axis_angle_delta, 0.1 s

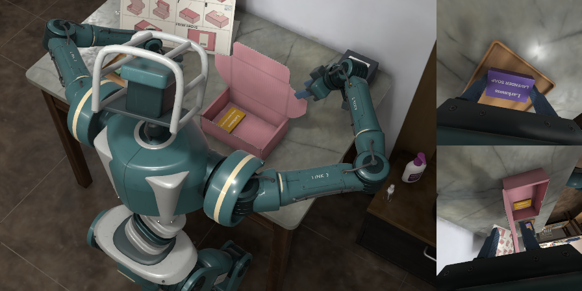R 511 -156 238, 2 63 -77, -100 5 1, 44. L 432 355 20, -1 1 -100, -95 -32 1, 84. Base. Camera -570 -594 1569, 48 33 -82, 55 -83 -1

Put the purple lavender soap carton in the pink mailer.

right position: 0.0 0.0 0.0
left position: 0.0 0.0 2.3; gripper: 7.5
base: 0.0 0.0 0.0
